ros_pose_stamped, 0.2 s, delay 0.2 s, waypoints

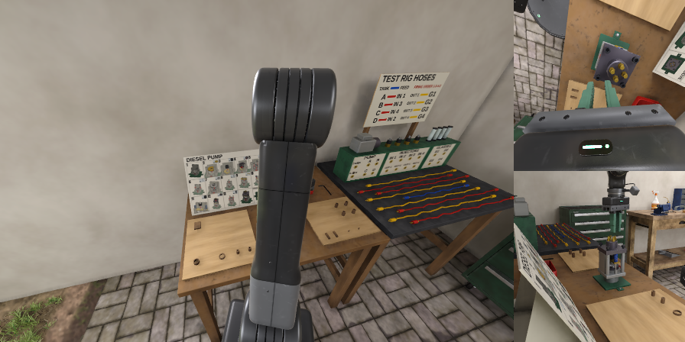R 474 -77 209, 0 0 -100, 71 70 0, 20. Base. Camera -81 11 700, 83 11 -55, 13 -99 0
pose: {position: {x: 0.4742, y: -0.0766, z: 0.2090}, orientation: {x: -0.387, y: -0.922, z: 0.000, w: 0.001}}
gripper: {position: 0.0197}
base: {forward: 0.0000, left: 0.0000, turn_left: 0.000}

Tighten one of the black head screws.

pose: {position: {x: 0.4722, y: -0.0803, z: 0.1750}, orientation: {x: -0.239, y: -0.971, z: -0.002, w: -0.002}}
base: {forward: -0.0001, left: 0.0001, turn_left: 0.000}
